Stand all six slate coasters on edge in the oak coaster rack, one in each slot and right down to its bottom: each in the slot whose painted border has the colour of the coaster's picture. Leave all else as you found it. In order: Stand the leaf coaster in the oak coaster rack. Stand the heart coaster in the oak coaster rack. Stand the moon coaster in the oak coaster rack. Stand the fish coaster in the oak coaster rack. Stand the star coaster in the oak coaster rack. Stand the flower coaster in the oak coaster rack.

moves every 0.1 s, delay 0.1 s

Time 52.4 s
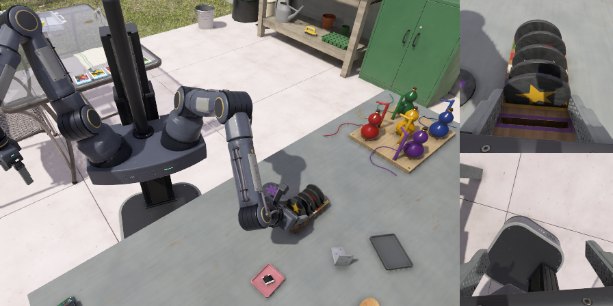C543 R330683420500600500414500551110e343586488 L556703401563557553564500423074e505625433

hold
L500500501
hold
hold
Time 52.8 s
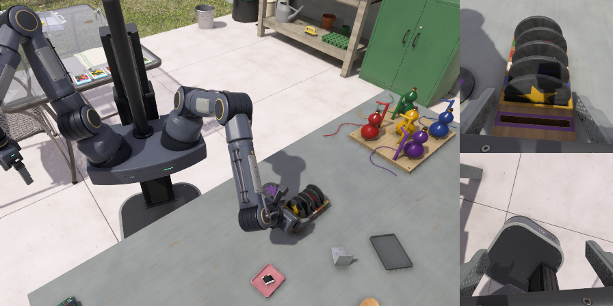C543 R330683420500600500414500551110e343586488 L556703401563557553564500423092e505625433

hold
hold
L498494500497501503500
L496487500494501507500
L494479503491500511500
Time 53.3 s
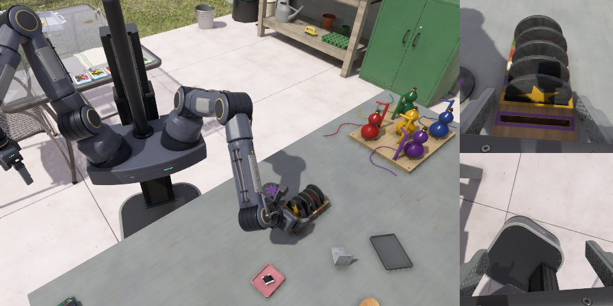C543 R330683420500600500414500551110e343586488 L556702401561561550563500423092e506621436

L493477507489500514500
L492476513488499515500
L492479517488500515500
L493482521488500515500
